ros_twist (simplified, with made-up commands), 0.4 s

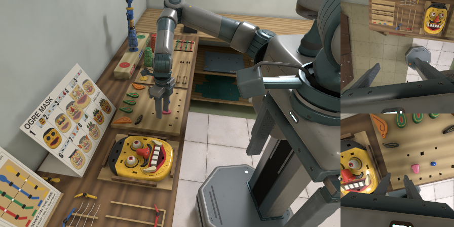R 502 -170 78, 0 1 -100, -61 -79 -1, 48. L 376 435 469, 0 0 -100, 0 -100 0, 128. Base. Camera 564 604 795, -9 -73 -68, -99 11 2

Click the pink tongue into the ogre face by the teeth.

right_twist: {linear: {x: -0.032, y: -0.147, z: -0.075}, angular: {x: 0.01, y: 0.01, z: 0.53}}
right_gripper: {position: 0.048}
left_twist: {linear: {x: 0.000, y: -0.002, z: 0.001}, angular: {x: 0.00, y: 0.00, z: 0.00}}
left_gripper: {position: 0.128}
cmd_vel: {linear: {x: 0.000, y: 0.000}, angular: {z: 0.000}}
